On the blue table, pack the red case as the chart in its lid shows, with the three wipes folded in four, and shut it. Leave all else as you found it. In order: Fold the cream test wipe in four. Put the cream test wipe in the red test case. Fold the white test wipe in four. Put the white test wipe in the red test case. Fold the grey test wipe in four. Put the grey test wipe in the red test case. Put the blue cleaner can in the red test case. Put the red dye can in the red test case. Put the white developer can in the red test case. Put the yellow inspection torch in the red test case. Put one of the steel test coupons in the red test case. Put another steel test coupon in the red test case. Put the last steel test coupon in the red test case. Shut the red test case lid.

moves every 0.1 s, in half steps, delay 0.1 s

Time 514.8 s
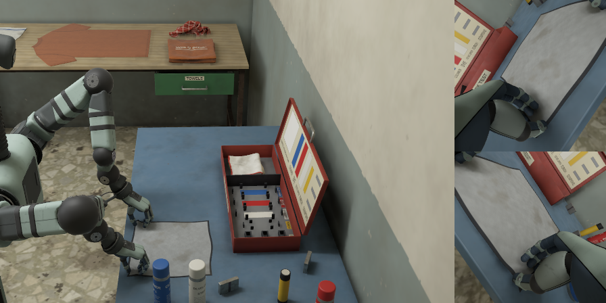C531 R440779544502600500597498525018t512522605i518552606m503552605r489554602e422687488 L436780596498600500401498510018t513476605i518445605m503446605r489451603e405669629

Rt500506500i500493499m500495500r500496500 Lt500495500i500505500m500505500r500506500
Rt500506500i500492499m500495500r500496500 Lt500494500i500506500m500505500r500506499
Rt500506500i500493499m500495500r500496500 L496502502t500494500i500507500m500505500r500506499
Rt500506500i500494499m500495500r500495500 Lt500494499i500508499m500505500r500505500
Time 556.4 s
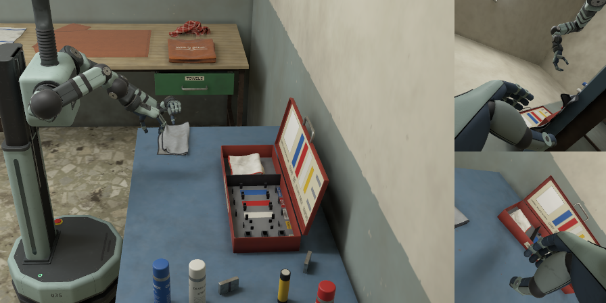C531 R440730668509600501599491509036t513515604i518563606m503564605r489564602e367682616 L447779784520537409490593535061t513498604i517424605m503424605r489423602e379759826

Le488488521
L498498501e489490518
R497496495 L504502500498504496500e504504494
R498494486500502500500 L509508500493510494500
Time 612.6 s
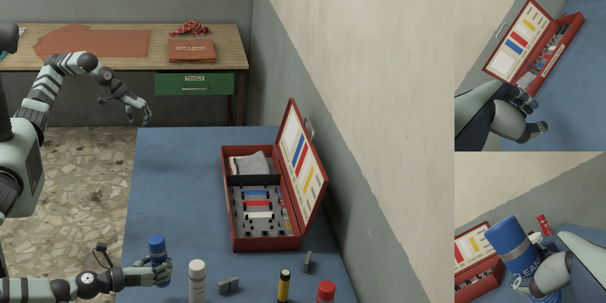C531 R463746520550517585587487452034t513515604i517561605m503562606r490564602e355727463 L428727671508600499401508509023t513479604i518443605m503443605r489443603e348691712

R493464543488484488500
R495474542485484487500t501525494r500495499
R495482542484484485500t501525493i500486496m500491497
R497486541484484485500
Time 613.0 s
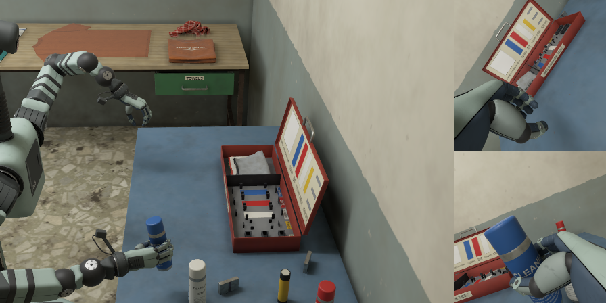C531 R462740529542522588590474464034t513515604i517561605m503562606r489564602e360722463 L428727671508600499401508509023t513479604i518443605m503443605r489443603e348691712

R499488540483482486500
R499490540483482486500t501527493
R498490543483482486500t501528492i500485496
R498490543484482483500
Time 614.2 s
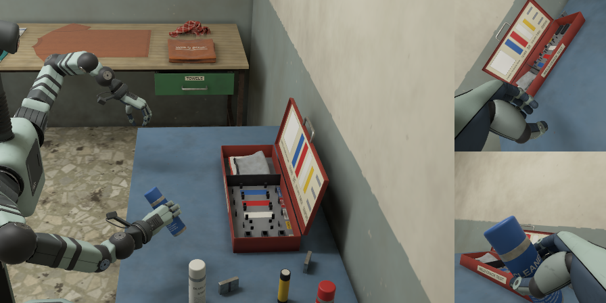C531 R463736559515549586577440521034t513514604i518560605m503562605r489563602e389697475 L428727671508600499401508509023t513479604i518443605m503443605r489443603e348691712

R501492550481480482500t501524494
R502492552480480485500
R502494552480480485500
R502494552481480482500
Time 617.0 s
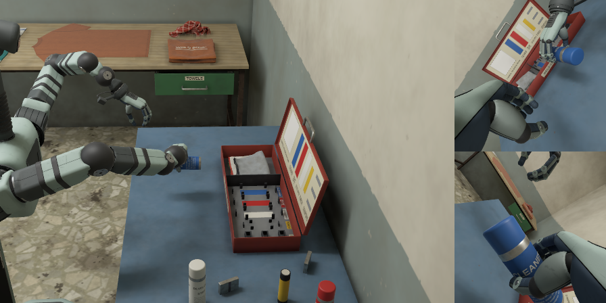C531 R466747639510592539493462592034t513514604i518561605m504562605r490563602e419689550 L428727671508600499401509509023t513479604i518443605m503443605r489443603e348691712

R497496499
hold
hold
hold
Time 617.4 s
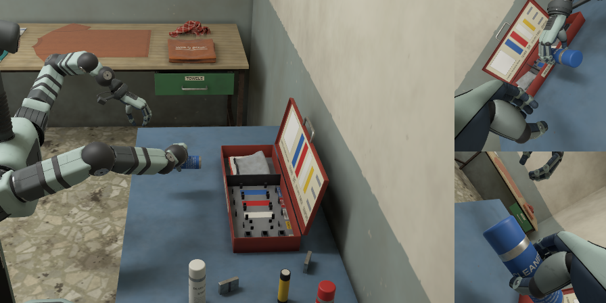C531 R466747640511592539492462592034t513514604i518561605m504562605r490563602e419690551 L428727671508600499401508509023t513479604i518443605m503443605r489443603e348691712

R497498497
R497498495
hold
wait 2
B501500500
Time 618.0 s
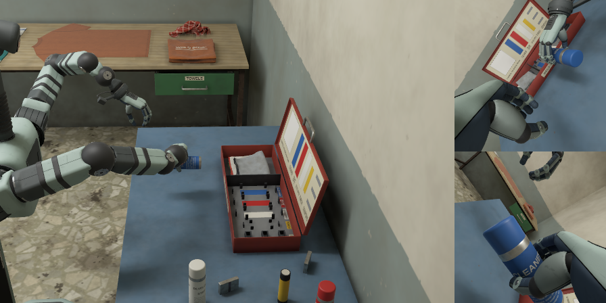C531 R466747640511592539492462592034t513514604i518561605m504562605r490563602e419690551 L428727671508600499401508509023t513479604i518443605m503443605r489443603e348691712

B506500500
B515500500
B524500500
B532500500
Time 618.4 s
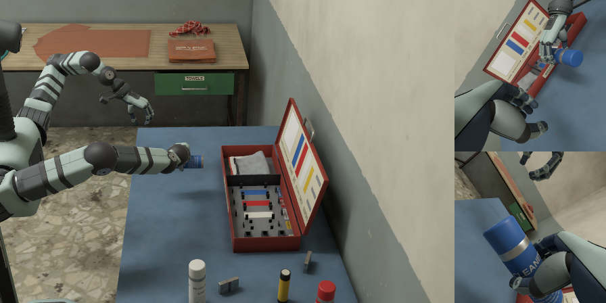C531 R469747640511592539492462592034t513514604i518561605m504562605r490563602e422690552 L431727672509600499401509509023t513479604i518443605m503443605r489443603e351691712

B539501499
B545501499
B549500500
B552500500
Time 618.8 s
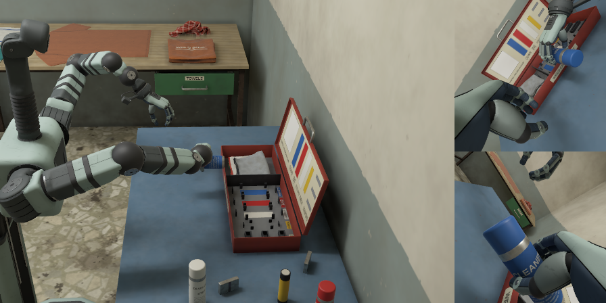C531 R488747642511592538492462592034t513514604i518561605m504562605r490563602e438690553 L450727673508600499401508509023t513479604i518443605m503443605r489443603e368691714

B553501500
B552501500
B549500500
B545500499
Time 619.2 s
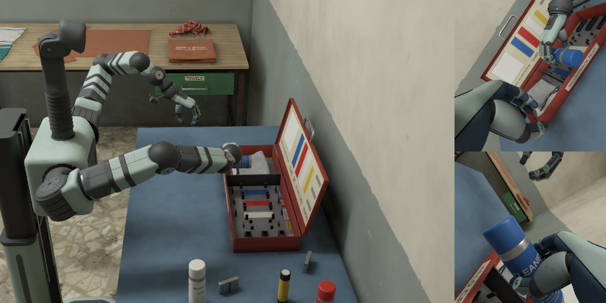C531 R512747644511592538492462592034t513514604i518561605m504562605r490563602e461690555 L474727676508600499401508509023t513479604i518443605m503443605r489443603e390691716

B540500499
B533501500
B525501500
B516500500
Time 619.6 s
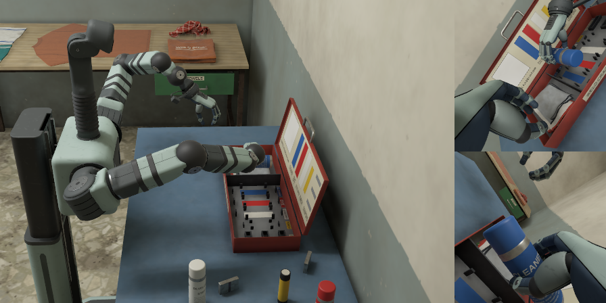C531 R528747645511592539492462592034t513514604i518561605m504562605r490563602e479689557 L490727677508600499401508509023t513479604i518443605m503443605r489443603e408691718

B507500500
hold
hold
hold
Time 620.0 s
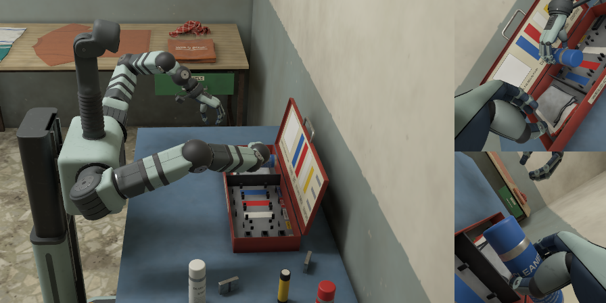C531 R531747645511592539492462592034t513514604i518561605m504562605r490563602e483689557 L492727677509600499401509509023t513479604i518443605m503443605r489443603e413691719

hold
hold
hold
hold
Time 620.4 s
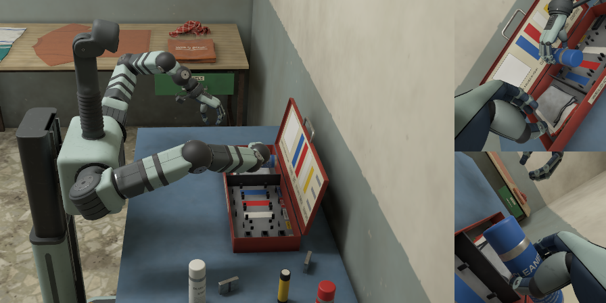C531 R531747646511592538493462592034t513514604i518561605m504562605r490563602e483690557 L493727677508600499401508509023t513479604i518443605m503443605r489443603e413691718

hold
R499502498
R499506498
R497510499
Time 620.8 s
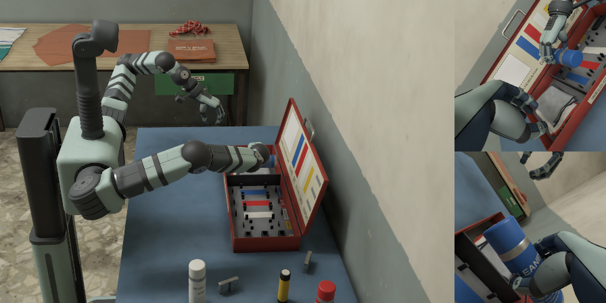C531 R531748646511592538492462592034t513514604i518561605m504562605r490563602e483690557 L493727677509600499401509509023t513479604i518443605m503443605r489443603e413691718

R497510499
R499508498
R499506498
R499508498
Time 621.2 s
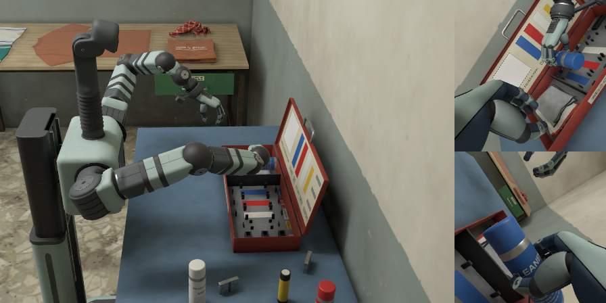C531 R531750646511592538492462592034t513514604i518561605m504562605r490563602e484692558 L493727677508600499401508509023t513479604i518443605m503443605r489443603e413691718

R499508498
R497508499
R497508499
R499508498
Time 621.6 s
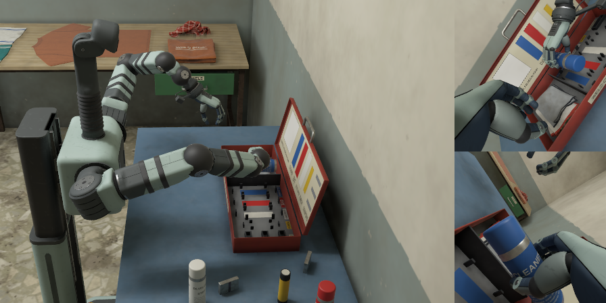C531 R531753646511592539492462592034t513514604i518561605m504562605r490563602e484693558 L493727677508600499401508509023t513479604i518443605m503443605r489443603e413691718

R499508498
R497510499
R497510499
R499508498
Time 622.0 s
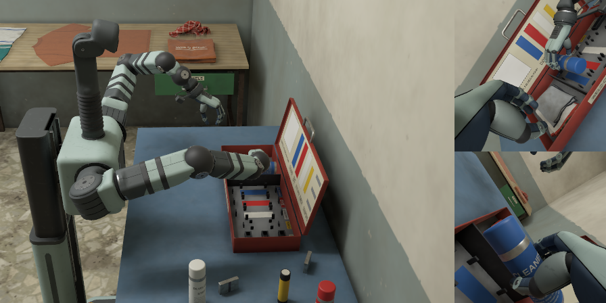C531 R531755646511592539492462592034t513514604i518561605m504562605r490563602e485695559 L493727677508600499401508509023t513479604i518443605m503443605r489443603e413691718

R499508498
R497508497
R497508497
R497508499
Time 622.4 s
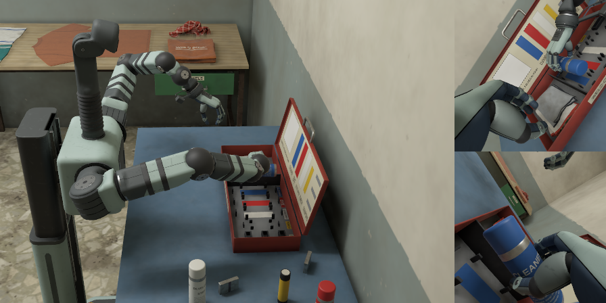C531 R532758647511592539492462592034t513514604i518561605m504562605r490563602e485697559 L493727677508600499401508509023t513479604i518443605m503443605r489443603e413691718

R499508498
R498510496
R497508497
R497508499
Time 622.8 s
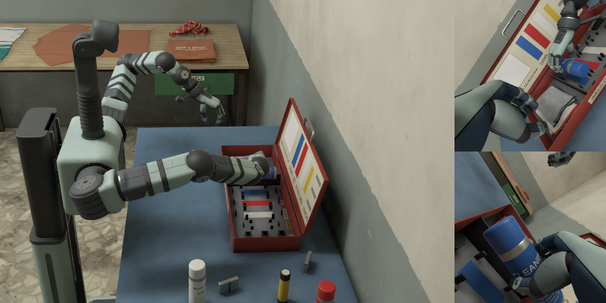C531 R532760647511592538492462592034t513514604i518561605m504562605r490563602e485699560 L493727677508600499401508509023t513479604i518443605m503443605r489443603e413691718

R497508499
R498508496
R498508496
R498508496
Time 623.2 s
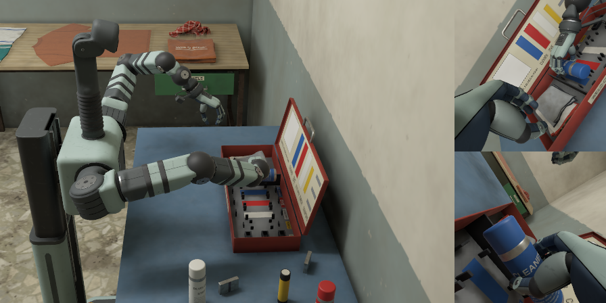C531 R532763647511592538492462592034t513514604i518561605m504562605r490563602e486700560 L493727677508600499401508509023t513479604i518443605m503443605r489443603e413691718

R497508499
R497508499i500487497m499492498r499497499
R497508497
R498508496
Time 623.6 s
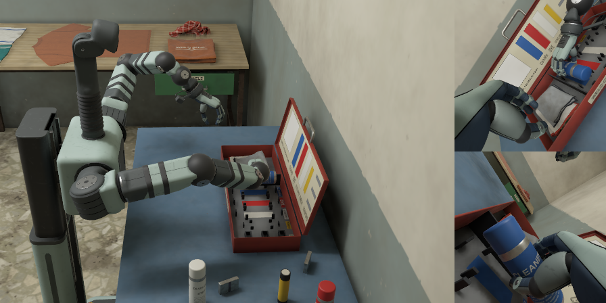C531 R532765647511592539492462592034t513514604i518560605m503562605r489564602e486702561 L493727677508600499401508509023t513479604i518443605m503443605r489443603e413691718

R498508496
R497508497
R497504499
Rt500523495i500488497m501493498
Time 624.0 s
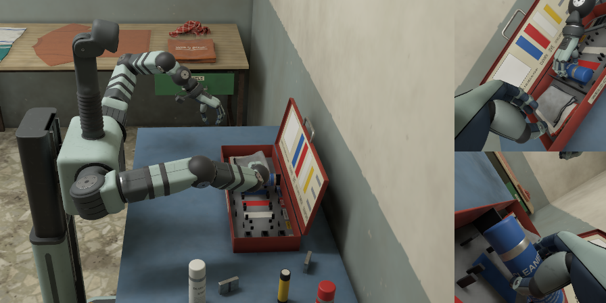C531 R532768647511592539492462592034t513514604i518561605m502562605r489563602e486704561 L493727677508600499401508509023t513479604i518443605m503443605r489443603e413691718

R497498497
R497498497
hold
R499498498
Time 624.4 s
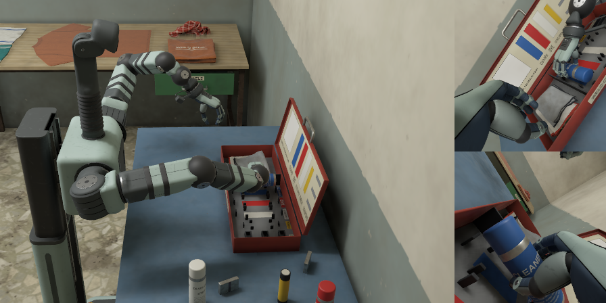C531 R532768647511592539492462592034t513514604i518560605m503562605r489564602e486704561 L493727677508600499401508509023t513479604i518443605m503443605r489443603e413691718

R499502498
R497504499
R497506499
R499506498t500524494m500492498r501497500
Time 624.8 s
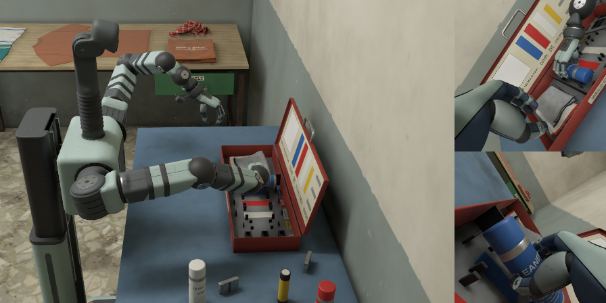C531 R532769647511592539492462592034t513514604i518560605m503562605r489564602e486705561 L493727677508600499401508509023t513479604i518443605m503443605r489443603e413691718

R498506496
R497506497
R497508497
R497508499
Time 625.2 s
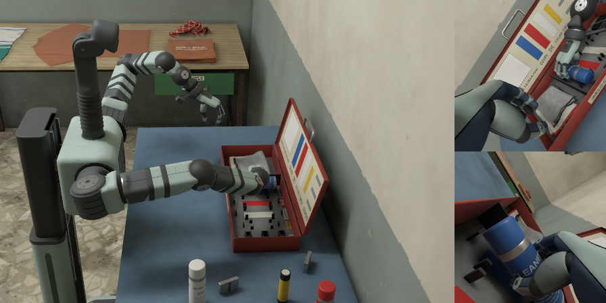C531 R532771647511592539492462592034t513514604i518560605m503562606r490564602e486707561 L493727677508600499401508509023t513479604i518443605m503443605r489443603e413691718

R497508499
R497508497
R498508496
R498508496
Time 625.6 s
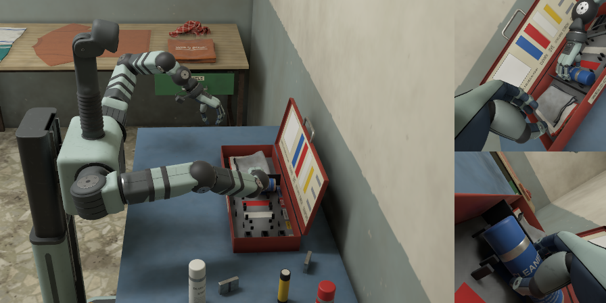C531 R532774647511592539492462592034t513514604i518560605m503562606r490564602e486709562 L493727677508600499401508509023t513479604i518443605m503443605r489443603e413691718

R497506497
R497506497
R498508496
R498508496
